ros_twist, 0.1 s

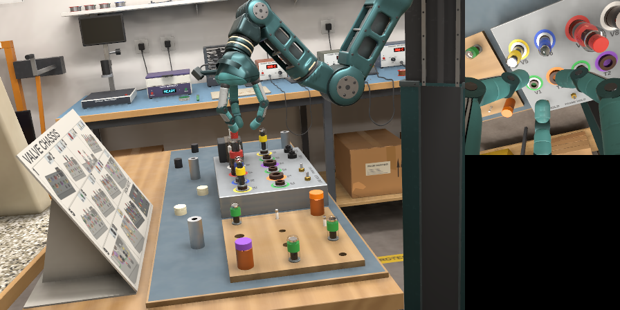R 454 -212 200, -1 0 -100, -100 -2 1, 34, tips 0 -25 152, 22 12 152, -22 13 152. Base. Camera 1274 640 452, -65 -71 -26, -71 69 -10

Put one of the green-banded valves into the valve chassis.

twist: {linear: {x: 0.191, y: 0.132, z: -0.026}, angular: {x: 0.00, y: 0.00, z: 0.00}}
gripper: {position: 0.034}
thumb: {thumb_x: 0.000, thumb_y: 0.000, thumb_z: 0.000}
index: {index_x: 0.000, index_y: 0.000, index_z: 0.000}
middle: {middle_x: 0.000, middle_y: 0.000, middle_z: 0.000}
cmd_vel: {linear: {x: 0.000, y: 0.000}, angular: {z: 0.00}}
